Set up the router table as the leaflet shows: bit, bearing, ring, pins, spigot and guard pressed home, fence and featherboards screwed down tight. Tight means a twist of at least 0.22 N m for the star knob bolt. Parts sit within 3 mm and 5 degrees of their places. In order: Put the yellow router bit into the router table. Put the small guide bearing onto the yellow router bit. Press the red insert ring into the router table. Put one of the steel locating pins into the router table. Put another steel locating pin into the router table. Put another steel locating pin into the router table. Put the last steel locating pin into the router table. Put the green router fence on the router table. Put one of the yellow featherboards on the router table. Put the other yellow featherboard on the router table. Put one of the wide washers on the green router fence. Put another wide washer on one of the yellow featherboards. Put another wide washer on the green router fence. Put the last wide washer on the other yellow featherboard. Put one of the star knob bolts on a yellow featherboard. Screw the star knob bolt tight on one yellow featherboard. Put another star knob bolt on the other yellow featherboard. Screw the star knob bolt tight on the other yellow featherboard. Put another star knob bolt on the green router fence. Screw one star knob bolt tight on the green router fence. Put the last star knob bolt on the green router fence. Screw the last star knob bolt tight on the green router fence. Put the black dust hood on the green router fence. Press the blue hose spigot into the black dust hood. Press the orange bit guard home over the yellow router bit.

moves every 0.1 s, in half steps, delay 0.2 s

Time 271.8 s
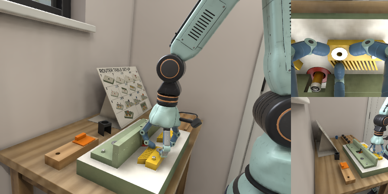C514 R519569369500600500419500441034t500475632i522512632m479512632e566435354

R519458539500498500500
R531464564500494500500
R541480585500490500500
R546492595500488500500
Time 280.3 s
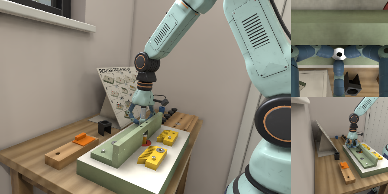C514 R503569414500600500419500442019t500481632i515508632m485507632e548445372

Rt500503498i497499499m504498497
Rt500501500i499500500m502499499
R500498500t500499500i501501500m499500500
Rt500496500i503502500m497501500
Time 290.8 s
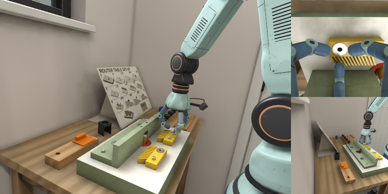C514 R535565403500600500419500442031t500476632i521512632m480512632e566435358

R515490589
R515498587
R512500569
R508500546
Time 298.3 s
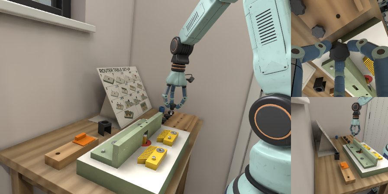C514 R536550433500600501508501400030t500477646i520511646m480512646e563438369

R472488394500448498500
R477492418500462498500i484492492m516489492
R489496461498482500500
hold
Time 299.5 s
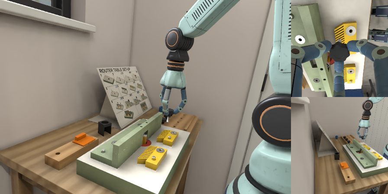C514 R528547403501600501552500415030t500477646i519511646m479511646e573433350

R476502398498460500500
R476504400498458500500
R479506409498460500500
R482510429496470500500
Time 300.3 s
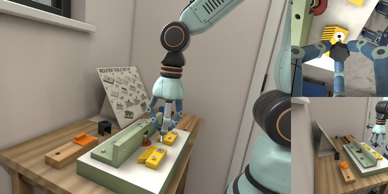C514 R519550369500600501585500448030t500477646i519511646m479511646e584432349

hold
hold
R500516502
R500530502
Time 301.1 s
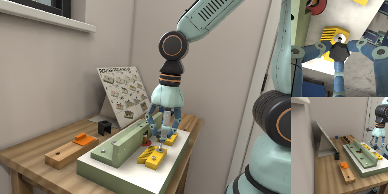C514 R519556369500600500585500448030t500477646i519511646m479511646e579432350

R502506500
R500506500
hold
hold
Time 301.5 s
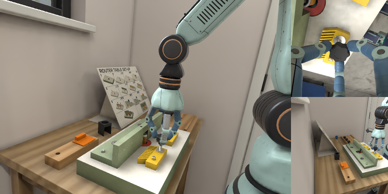C514 R519557369500600500585500448030t500477646i519511646m480512646e578433351

hold
R500508500t500514494i484490492m517490491
R500514498
R502516498
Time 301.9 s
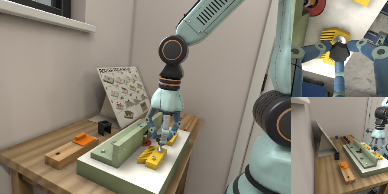C514 R519558369500600500585500448030t500477646i519511646m480512646e577433351

R500514500
R500512500
R500508500500508500500
R500504500500550500500
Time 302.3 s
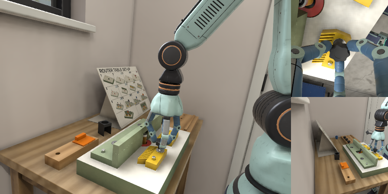C514 R520561369500600500585500448030t500477646i520511646m480512646e574433352

R500504500500594500500i483492492m516488492
R500504500500614500500
R500504500498616500500
R500504500498616500500
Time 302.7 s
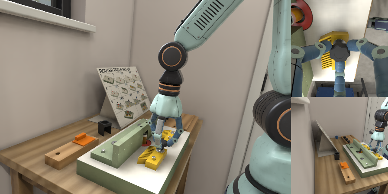C514 R520562369500600500552500414030t500477646i520511646m480512646e574433352

R500504500498618498500
R500504500500620498500
R500504500500620500500
R500504500500618500500
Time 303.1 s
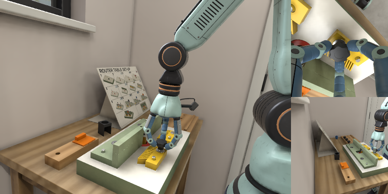C514 R520562369500600500467500406030t500477646i520511646m480512646e574433352

R500504500498618500500
R500504500498618500500
R500504500498618500500
R500504500498616500500
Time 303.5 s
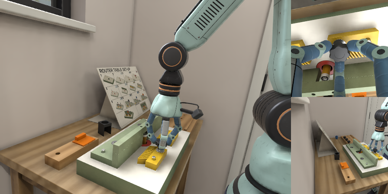C514 R520562369499600500406500467030t500477646i520511646m480512646e574433352

R500504500500618498500
R500504500500618498500
R500504500498618500500
R502504502498618500500
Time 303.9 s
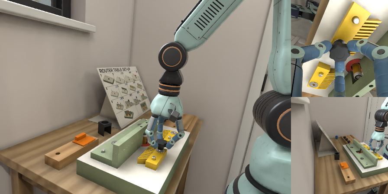C514 R519562369500600500415500553030t500477646i520511646m480512646e574433352

R502504500500618500500
R500504500500618500500i482492491
R502504500500618500500
R502504500500618500500
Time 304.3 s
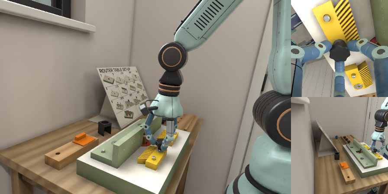C514 R519562369500600500487500599030t500477646i520511646m480512646e574433352

R502504500498618500500
R502504500498620500500
R502504500500620498500
R500504500500618498500
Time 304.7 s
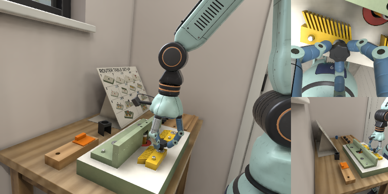C514 R519562369499600500569500572030t500477646i520511646m480512646e574433352

R500504500500610500500
R502504500500568500500
R500504500500524500500
hold
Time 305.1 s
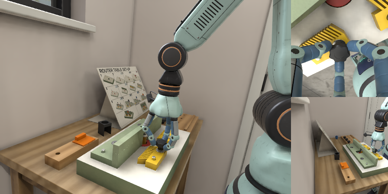C514 R519562369500600500600500499030t500477646i519511646m480511646e574433352

hold
R500500500
hold
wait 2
R500500500
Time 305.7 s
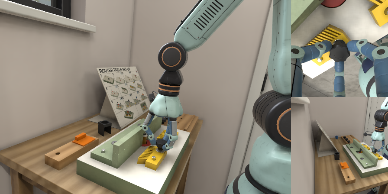C514 R519562369500600500600500494031t500477646i520511646m479512647e574433352

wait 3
Ri484492493m516488492
R500502500t500506498i492496497m508494497
R500504500t500499500i501500500m500500501
Rt500498500i502501500m498501500
R500504498t500496500i503502500m496502500
hold
R500502500
Ri502501500
hold
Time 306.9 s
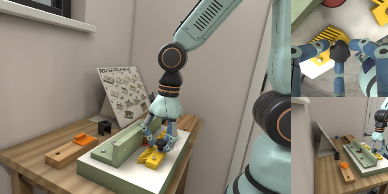C514 R519562369500600500600500494039t500472646i523513646m476514647e573433352

R500500500500470500500t500499500i502501500m500501500
R502500500500422500500
R502500500500392500500
R500498500500384500500
R500498500500384500500
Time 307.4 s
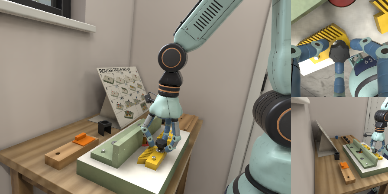C514 R520562369500600500598500522041t500472646i525514646m475514647e573433352

R500500500500384500500
R500500500500384500500
R500500500500384502500
R500500500500382502500
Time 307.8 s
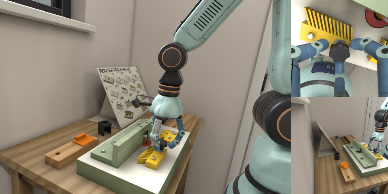C514 R520562369500600500544500590041t500471646i525514647m475515647e573433352

R500500500502382500500
R500498500502382500500
R500498500500382500500
R500500500500384500500
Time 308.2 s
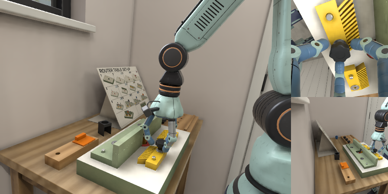C514 R520562369500600500458499591041t500471646i525514647m475515647e574433352

R500500500500384500500
R500500500500384500500
R500500500502384500500
R500500500502384500500
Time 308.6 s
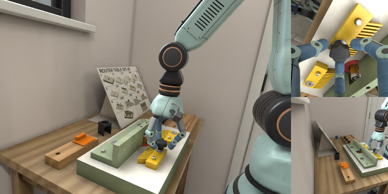C514 R520562369499600500403500525041t500471646i525514647m475515647e574433352

R500498500500384500500
R500498500500382500500
R500500500502382500500
R500500500502382500500
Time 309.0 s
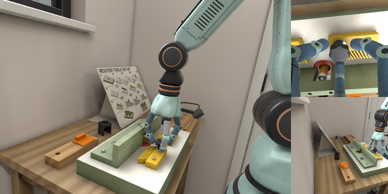C514 R520562369500600500419500441041t500471646i525514647m475515647e574433352

R498500500500384500500
R498500500500384500500
R500500500500382500500
R500498500500382500500
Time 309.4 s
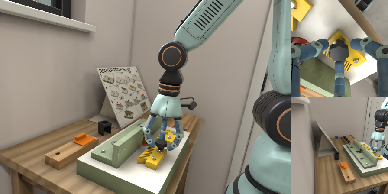C514 R520562369500600500496500400041t500471646i525514647m475515647e574433352

R500498500500382502500
R500500500500416502500
R500500500500462500500
hold
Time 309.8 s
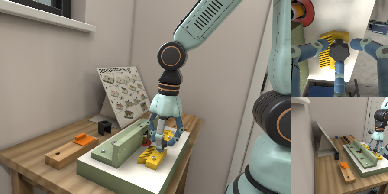C514 R519561369500600500576499435041t500471646i525514647m475515647e574433352

hold
Ri499499500m501499500
Rt500511500i490494500m510494500
hold
Rt500503500i498499499m502499499
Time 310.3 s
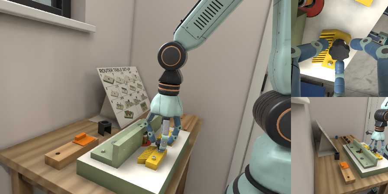C514 R519561369500600500585499448041t500471646i525514647m475515647e574433352

Rt500503497i494497496m506496496
Rt500508495i487493493m513492492
Rt500513494i483490491m518489490
R500498500500530500500
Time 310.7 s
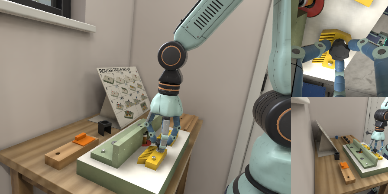C514 R519561369500600500585499448033t500476647i521512647m479512647e574433352

R500498500500578500500m516490492
R500498502500608500500
R500498502500618500500
R500498500500618500500
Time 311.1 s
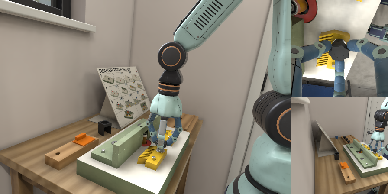C514 R519562369500600500568499427030t500476646i520511646m481512646e574433352

R502498500500618500500
R502500500500616500500
R502500500498616498500
R502498500498616498500
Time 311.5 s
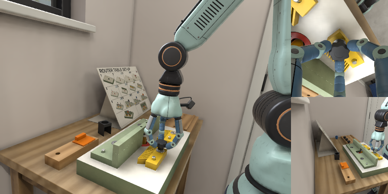C514 R519562369500600500485500401030t500477646i520511646m480512646e574433352

R502498500500618500500
R502498500500618500500
R502498500498616500500
R500500500498618500500
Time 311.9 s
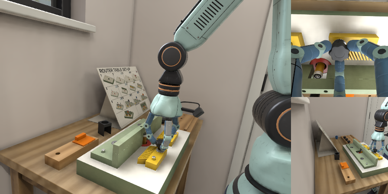C514 R519562369500600500414500449030t500477646i520511646m480512646e574433352

R502498500500618500500
R502498500500616500500
R500500500498616500500
R500498500498616500500
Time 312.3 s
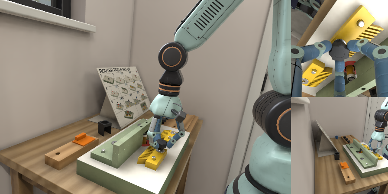C514 R520562369500600500407500536030t500477646i520511646m480512646e574433352

R500498500500618500500
R500500500500618500500
R500498500500616500500
R500498500500616500500
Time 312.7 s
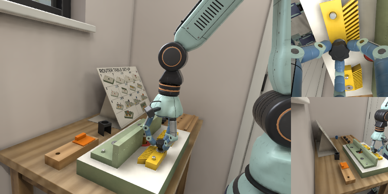C514 R520562369500600500469500595030t500477646i520511646m481512646e574433352

R500500500500616500500i483493492
R500498500500616500500
R500498500500618500500
R500500500500618500500
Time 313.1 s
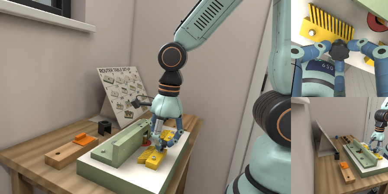C514 R520562369500600500554499584030t500477646i520511646m481512646e574433352

R500500500500616500500
R500498500500586500500
R500498500500538500500
R500500500500510500500
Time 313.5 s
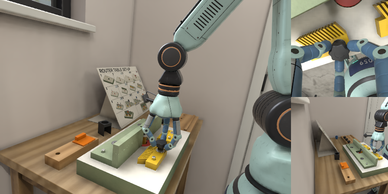C514 R520562369501600500599499511030t500477646i520511646m480511646e573433352

hold
Ri485492493m515490492
Rt500506498i492496497m507495497
R500498500t500499500i500501500m500501500
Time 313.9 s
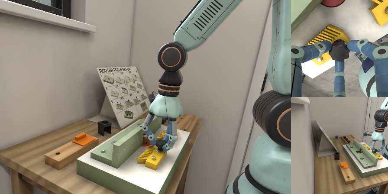C514 R520562369500600500600500494030t500477646i520511646m480511646e573433352

Rt500498500i502501500m498501500
Rt500496500i503502500m497502500
hold
Rt500499500
Rt500499500i501501500m498501500
Ri501501500
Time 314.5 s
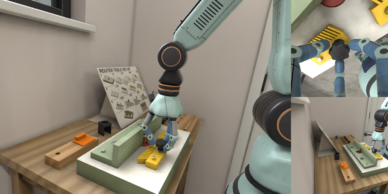C514 R520562369500600500600499494038t500472646i523513646m477514646e574433352

R500500500500468500500i501501500
R500500500500420500500t500499500
R500500500500392502500m499500500
R500500500500386502500i501500500
R500500500502384500500
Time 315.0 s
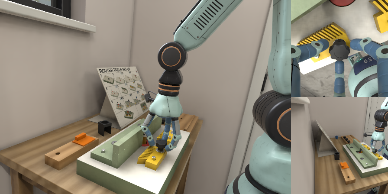C514 R520562369501600500597499523041t500472646i524514646m476514647e574433352

R500500500502384500500
R500500500500382500500
R502500500500382500500
R500500500500384500500
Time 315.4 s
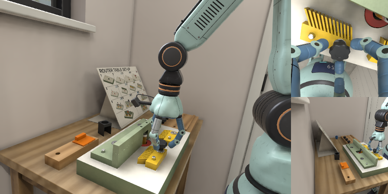C514 R519562369500600501545499589042t500471646i525514646m475514647e574433352

R500500500500384500500
R500500502500384500500
R500500500500382500500
R500500500500382500500
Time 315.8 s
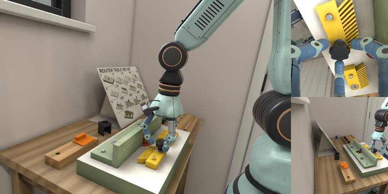C514 R520562369500600500458500591042t500471646i525514646m475514647e574433352

R500500500502384500500
R500500500502384500500
R500500500500384500500
R500500500500384500500
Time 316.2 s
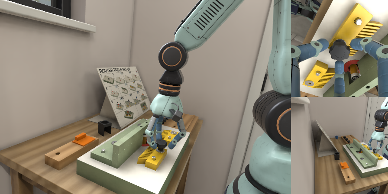C514 R520562369500600500403500525042t500471646i525514646m475514647e574433352

R500500500500384500500
R500500500500384500500
R500502500502384500500
R500500500502384500500
